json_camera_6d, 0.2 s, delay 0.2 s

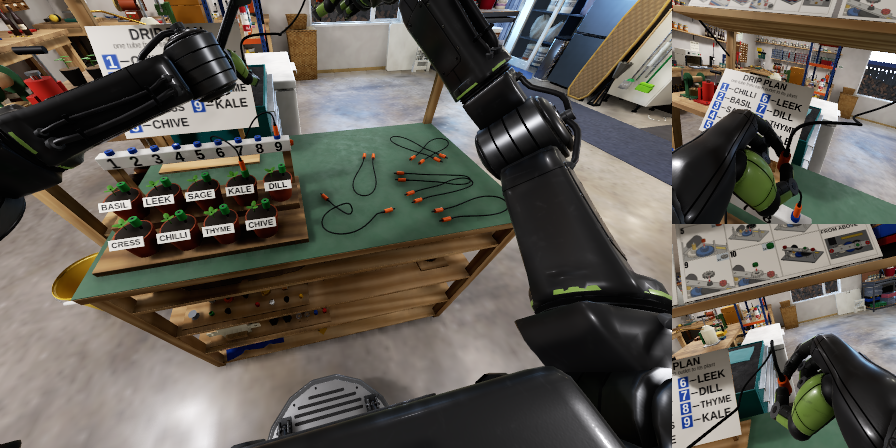R -40 -442 462, -74 6 67, 26 -89 37, 2, tips 18 34 106, 19 56 108, 7 45 63, -10 43 56, -22 41 51. L -188 -317 477, 29 -20 94, 77 62 -10, 3, tips 18 -33 107, 19 -56 108, 7 -45 62, -10 -43 56, -22 -42 50. Base. Camera 493, 0 -67 -74
{"right": {"position": [-0.040, -0.442, 0.462], "rotation": [-0.614, -0.449, -0.649, 0.263, -0.892, 0.369], "gripper": 0.002, "thumb": [0.018, 0.034, 0.106], "index": [0.019, 0.056, 0.108], "middle": [0.007, 0.045, 0.063], "ring": [-0.010, 0.043, 0.056], "little": [-0.022, 0.041, 0.051]}, "left": {"position": [-0.188, -0.317, 0.477], "rotation": [0.564, -0.754, -0.336, 0.775, 0.624, -0.101], "gripper": 0.003, "thumb": [0.018, -0.033, 0.107], "index": [0.019, -0.056, 0.108], "middle": [0.007, -0.045, 0.062], "ring": [-0.010, -0.043, 0.056], "little": [-0.022, -0.042, 0.050]}, "base": [0.000, 0.000, 0.000]}

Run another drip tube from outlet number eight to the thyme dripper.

{"right": {"position": [-0.039, -0.444, 0.462], "rotation": [-0.617, -0.455, -0.643, 0.271, -0.889, 0.369], "gripper": 0.000, "thumb": [0.018, 0.039, 0.103], "index": [0.020, 0.048, 0.104], "middle": [0.007, 0.045, 0.063], "ring": [-0.010, 0.042, 0.056], "little": [-0.021, 0.041, 0.052]}, "left": {"position": [-0.236, -0.273, 0.541], "rotation": [0.386, -0.895, -0.222, 0.854, 0.438, -0.281], "gripper": 0.000, "thumb": [0.018, -0.039, 0.104], "index": [0.020, -0.046, 0.101], "middle": [0.007, -0.045, 0.063], "ring": [-0.010, -0.043, 0.056], "little": [-0.022, -0.042, 0.050]}, "base": [0.000, 0.000, 0.000]}
